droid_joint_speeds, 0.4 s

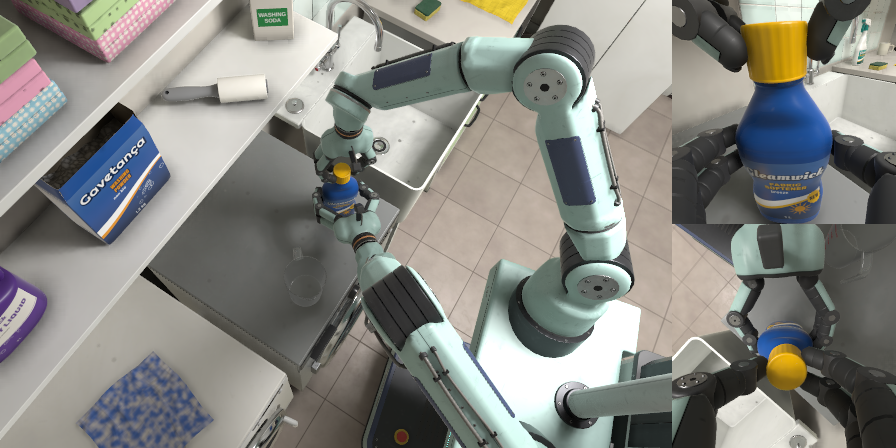R joints -3 31 -13 98 -33 57 -43, 595 -330 235, 0 0 -100, 86 51 0, 32, tips 0 -27 176, 15 28 177, -15 27 177. L joints -35 76 0 101 154 61 -121, 593 -325 131, 58 -74 -34, -78 -62 1, 85, tips 0 55 176, 15 -53 178, -15 -53 178. Torso joints 543. Camera 448 250 1269, 10 -39 -91, -93 -35 5

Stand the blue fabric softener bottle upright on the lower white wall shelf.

[-0.29, 0.05, -0.39, 0.00, 0.30, -0.05, 1.58, 0.89, 0.000, 0.000, 0.000, 0.000, 0.000, 0.000, 0.000, 0.000, 0.000, 0.00, 0.00, 0.00, 0.00, 0.00, 0.00, 0.00, 0.53, 0.000, 0.000, 0.000, 0.000, 0.000, 0.000, 0.000, 0.000, 0.000, 0.000]
